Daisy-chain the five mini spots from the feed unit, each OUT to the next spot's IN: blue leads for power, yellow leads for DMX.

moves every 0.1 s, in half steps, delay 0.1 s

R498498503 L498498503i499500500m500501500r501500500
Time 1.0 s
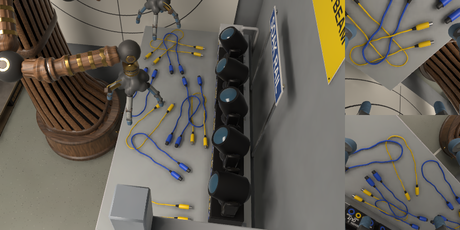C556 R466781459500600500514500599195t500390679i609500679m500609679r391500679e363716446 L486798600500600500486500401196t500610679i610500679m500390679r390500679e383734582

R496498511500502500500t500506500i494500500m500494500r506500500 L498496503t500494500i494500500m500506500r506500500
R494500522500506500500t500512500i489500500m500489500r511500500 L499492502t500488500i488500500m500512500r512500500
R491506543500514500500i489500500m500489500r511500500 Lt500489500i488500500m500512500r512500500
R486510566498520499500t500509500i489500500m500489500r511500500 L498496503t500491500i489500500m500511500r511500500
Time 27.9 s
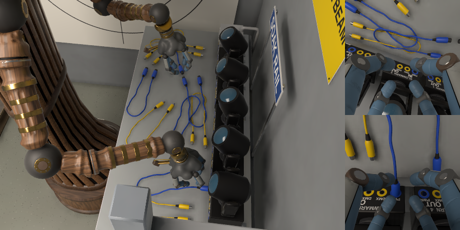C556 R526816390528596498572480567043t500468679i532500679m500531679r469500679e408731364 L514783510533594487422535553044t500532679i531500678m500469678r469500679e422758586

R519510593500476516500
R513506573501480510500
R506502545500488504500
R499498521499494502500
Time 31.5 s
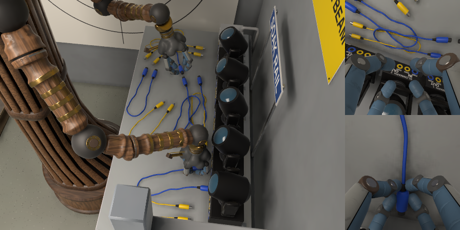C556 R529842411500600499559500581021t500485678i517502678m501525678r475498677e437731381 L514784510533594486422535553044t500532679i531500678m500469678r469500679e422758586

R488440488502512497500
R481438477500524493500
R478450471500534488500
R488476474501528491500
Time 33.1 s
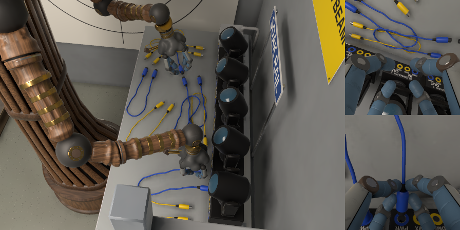C556 R530830404510600499577493563020t500485678i517502678m502525678r475498677e427732374 L514784510533594486422535553044t500532679i531500678m500469678r469500679e422758586

R512498503
R510496499
R510496499
R509498501
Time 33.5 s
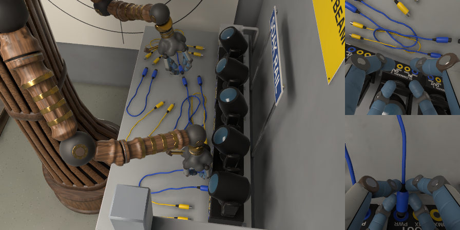C556 R533830403511599499577493564020t500485678i517502678m502525678r475498677e430732374 L514784510533594486422535553044t500532679i531500678m500469678r469500679e422758586

R506498501
R504498500
hold
R502496501
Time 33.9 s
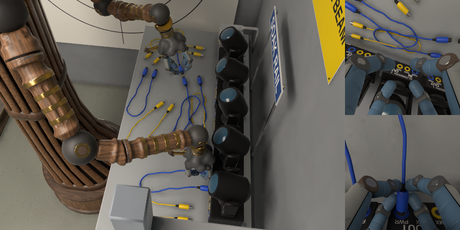C556 R535830403510599499577493564020t500485678i518502678m502525678r476498676e431731375 L514784510533594486422535553044t500532679i531500678m500469678r469500679e422758586

hold
hold
R500498500499500490500t500517490i476498485m498475487r521502489
R499498502499500483500t500527481i462498471m498462473r535502476
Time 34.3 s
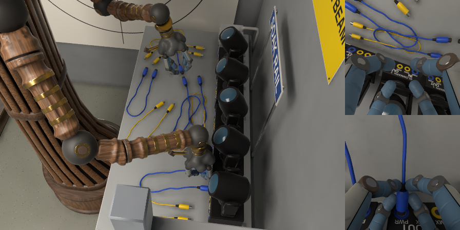C556 R535830403511599499577492564020t500485678i518502678m502524678r476497676e431731375 L514784510533594486422535553044t500532679i531500678m500469678r469500679e422758586

R499496502498500480500t500531477i458498465m498457468r540503471
R500494500497500477500i458498465
R502492497497500477500i460496466r530508477
R505490496498500480500i460495467e473508495
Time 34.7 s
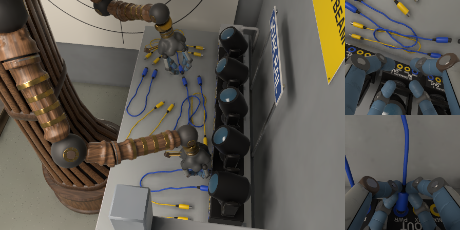C556 R535831403526597498575482564013t500487677i514505676m506520675r485492672e422735374 L514784510533594486422535553044t500532679i531500678m500469678r469500679e422758586

R509484496e491498495
R515482495
R519484495
R520486493
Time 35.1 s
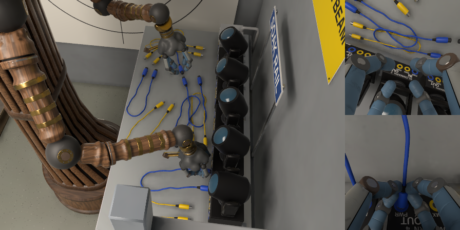C556 R536829403531595497573478564011t500487677i514505676m507518675r487490671e418736373 L514784510533594486422535553044t500532679i531500678m500469678r469500679e422758586

R523486493
R526486492
R528488491
R527490493
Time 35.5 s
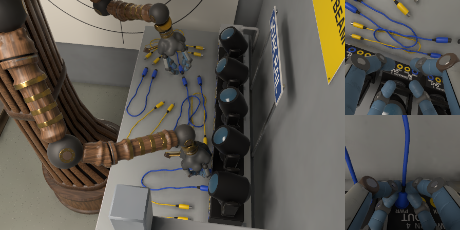C556 R537828402530595497574479564011t500486677i514504676m508517674r487490671e420735373 L514783510533593486422535553044t500532679i531500678m500469678r469500679e422758586

R526490495
hold
hold
hold
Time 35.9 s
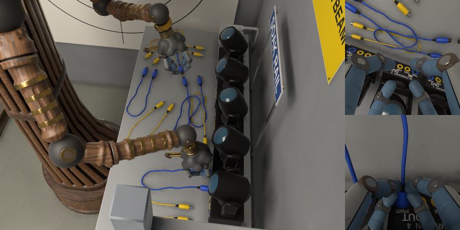C556 R538828402530595497574479564011t500485677i515502676m508516674r487489671e421735374 L514783510533593486423535553044t500532679i531500678m500469678r469500679e422758586

R514492497t500528480i463498471m495469476r525506480
R505494499t500514491i480498487m496483490r513506493
R502494501t500496499i502498500m496502502r495505504
R498496503t500490501i511497503m496509505r488505507
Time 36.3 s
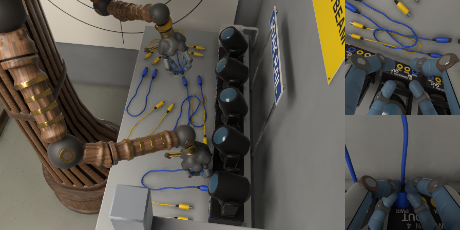C556 R538828402531595497573478565012t500484678i515502676m508516674r487489672e420735374 L514784510533594486422535553044t500532679i531500678m500469678r469500679e422758586

Rt500490501i512498503m495511505
R496496502t500492502i511498503m494511505r490505506
R492490502t500492501i509500501m494510502r488507503
R487482502t500493500i507500500m496508500r490507501
